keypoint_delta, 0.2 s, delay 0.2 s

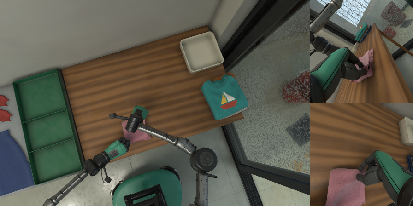R -93 1111 102, -7 95 -30, 24 31 92, 4, tips 13 32 125, 17 57 126, 7 44 67, -10 41 60, -21 40 54. L -143 1123 -22, 27 83 49, -84 45 -29, 0, tips 16 -36 126, 16 -53 126, 7 -45 63, -10 -43 56, -22 -42 51. Base. Camera 1164, 0 99 17, 100 0 0

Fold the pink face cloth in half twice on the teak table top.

R499498506494492477506508524t502484499i498521499m500500507r500500505l500499504 L500500500t500486495i502513495m500500500r500500500l500500500 B500500500
